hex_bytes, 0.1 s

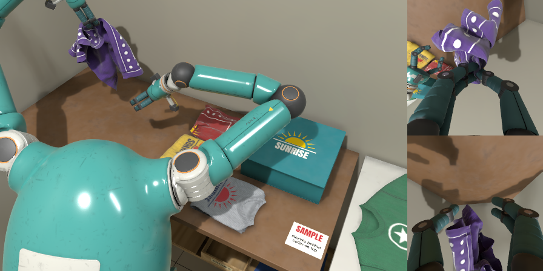R -197 738 982, -60 68 42, -58 -1 -82, 59, tips 0 -39 145, 12 38 147, -12 38 146. L -342 514 1077, 24 92 32, -37 -22 90, 0, tips 0 10 146, 12 -3 147, -12 -3 147. Base. Camera 897, 0 68 74, 100 0 0

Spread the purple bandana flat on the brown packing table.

7C37F38308087B38028738008008008008008008008008007E381F7E07E77FC791FFF800800800800800800800800800800800800
